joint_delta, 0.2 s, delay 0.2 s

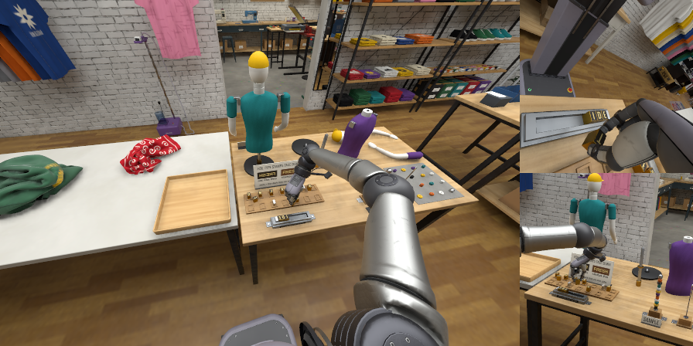R joints 94 48 61 61 -41 -86 -119, 486 -263 83, -3 -2 -100, -52 85 0, 7, tips 13 26 104, 14 53 105, 5 38 53, -9 36 47. Torso joints 788. Camera 129 -24 663, 67 -19 -72, -27 -96 0

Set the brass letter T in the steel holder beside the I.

R513456489570379401284493t503516495i502484494m500500500r500500500 T497
